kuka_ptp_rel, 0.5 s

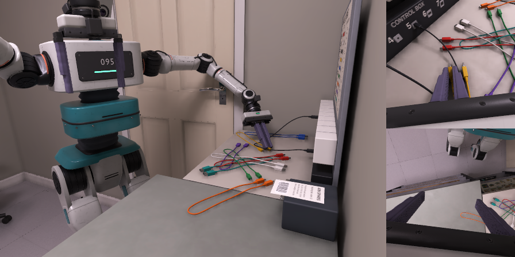R joints 131 36 -96 109 -53 97 -107, 351 -128 1133, 0 0 -100, 0 100 0, 128. L joints 58 90 -91 84 149 -29 -77, 480 516 817, 63 -32 -71, -46 -89 0, 10. Torso joints 351. Base. Camera 1013 -391 1193, -71 64 -27, 68 73 -4

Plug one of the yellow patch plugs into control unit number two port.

L: PTP_REL {A1 0.59, A2 1.57, A3 0.94, A4 1.88, A5 -2.77, A6 -0.57, A7 3.00}
L: GRIP(0.0)
